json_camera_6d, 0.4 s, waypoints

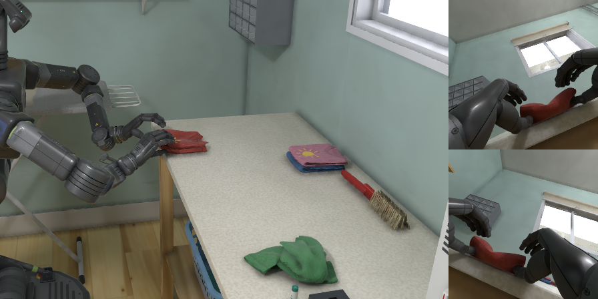R -200 -18 1861, 71 -1 71, 30 -90 -31, 36, tips 15 22 124, 21 72 125, 4 72 125, -13 73 122, -28 75 109. L -233 -64 1963, 95 32 -4, -30 90 31, 36, tips 15 -22 124, 21 -72 126, 4 -72 125, -13 -73 122, -28 -75 109. Base. Camera 1638, 3 -91 -40
{"right": {"position": [-0.200, -0.018, 1.861], "rotation": [-0.642, -0.431, 0.635, 0.299, -0.902, -0.310], "gripper": 0.036, "thumb": [0.015, 0.022, 0.124], "index": [0.021, 0.072, 0.125], "middle": [0.004, 0.072, 0.125], "ring": [-0.013, 0.073, 0.122], "little": [-0.028, 0.075, 0.109]}, "left": {"position": [-0.233, -0.064, 1.963], "rotation": [-0.133, 0.284, -0.950, -0.297, 0.903, 0.311], "gripper": 0.036, "thumb": [0.015, -0.022, 0.124], "index": [0.021, -0.072, 0.126], "middle": [0.004, -0.072, 0.125], "ring": [-0.013, -0.073, 0.122], "little": [-0.028, -0.075, 0.109]}, "base": [0.000, 0.000, 0.000]}

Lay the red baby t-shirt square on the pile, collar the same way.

{"right": {"position": [-0.199, -0.017, 1.862], "rotation": [-0.634, -0.452, 0.627, 0.346, -0.891, -0.293], "gripper": 0.026, "thumb": [0.015, 0.027, 0.125], "index": [0.021, 0.068, 0.125], "middle": [0.004, 0.067, 0.125], "ring": [-0.013, 0.068, 0.122], "little": [-0.028, 0.070, 0.109]}, "left": {"position": [-0.231, -0.063, 1.964], "rotation": [-0.126, 0.266, -0.956, -0.344, 0.892, 0.294], "gripper": 0.024, "thumb": [0.015, -0.028, 0.124], "index": [0.021, -0.066, 0.126], "middle": [0.004, -0.067, 0.125], "ring": [-0.013, -0.067, 0.122], "little": [-0.028, -0.069, 0.109]}, "base": [0.000, 0.000, 0.000]}
